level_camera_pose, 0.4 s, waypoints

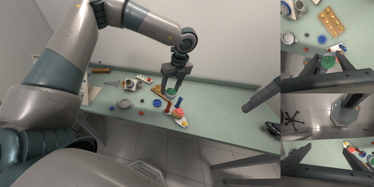R 419 264 148, 0 100 0, -90 0 43, 128. L 163 375 373, 0 100 1, 98 0 21, 71. Base. Head 25 47. Camera 562, 0 73 68, 100 0 0
R605566287500600500410500543128 L541594343500600501598500521071 B500500500 E500500

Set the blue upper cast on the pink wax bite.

L558609333500600500591499542061
